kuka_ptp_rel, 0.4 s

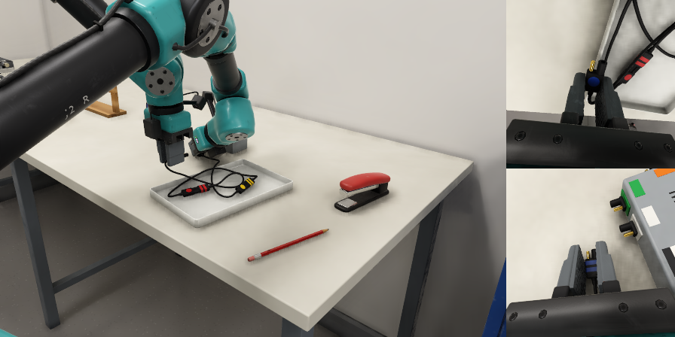R joints -1 63 67 53 38 74, 795 -69 823, 35 74 -58, 90 -44 -1, 16. L joints -35 57 94 -26 41 36, 608 -120 871, 5 -2 -100, -33 -94 1, 16. Camera -87 -621 1214, 84 38 -40, 42 -91 2

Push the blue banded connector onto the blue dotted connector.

R: PTP_REL {A1 0.00, A2 -1.25, A3 0.56, A4 -0.98, A5 1.08, A6 0.30}
R: GRIP(0.5)
L: PTP_REL {A1 0.01, A2 -0.01, A3 0.00, A4 0.06, A5 -0.03, A6 -1.05}
L: GRIP(0.0)
